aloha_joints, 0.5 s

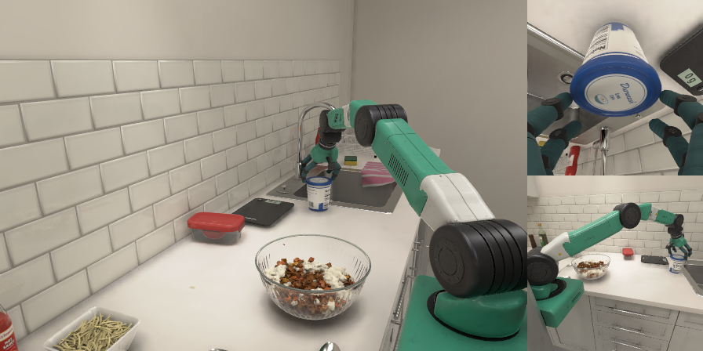R joints 51 60 43 1 47 -92, 552 -612 128, 33 -39 -86, 77 64 0, 94, tips 18 -54 146, 18 56 146, -18 48 147, -18 -48 147. Torso joints 832. Camera 113 645 518, 45 -85 -28, -89 -46 -2
[0.897, 1.046, 0.745, 0.016, 0.813, -1.599, 0.74, 0.018, -0.054, 0.146, 0.018, 0.056, 0.146, -0.018, 0.048, 0.147, -0.018, -0.048, 0.147, 0.832]

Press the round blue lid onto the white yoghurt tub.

[0.897, 1.046, 0.745, 0.016, 0.813, -1.599, 0.83, 0.019, -0.060, 0.146, 0.018, 0.060, 0.146, -0.018, 0.058, 0.147, -0.018, -0.059, 0.147, 0.832]
